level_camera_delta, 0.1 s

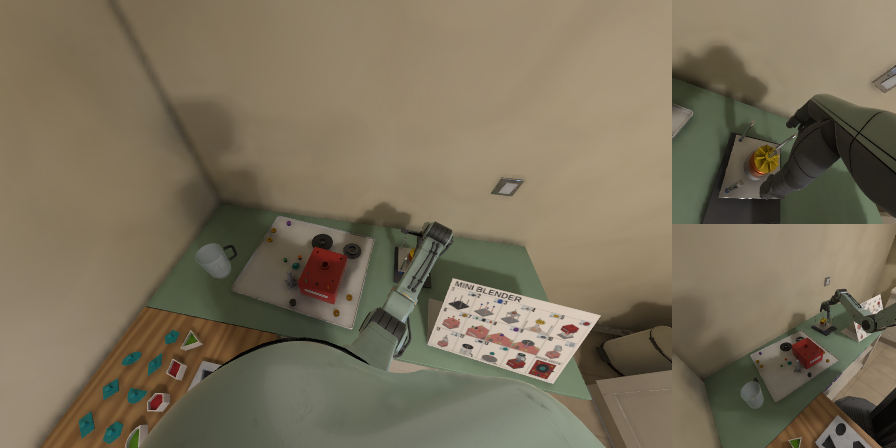R 358 778 553, -1 100 4, 51 -3 86, 74, tips 20 -6 148, 20 121 150, 8 52 90, -13 48 80. Base. Head -29 49. Camera 953, 0 76 65, 100 0 0

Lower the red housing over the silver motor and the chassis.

R464502495499498500486t499511500i500491500m500500500r500500500 B500500500
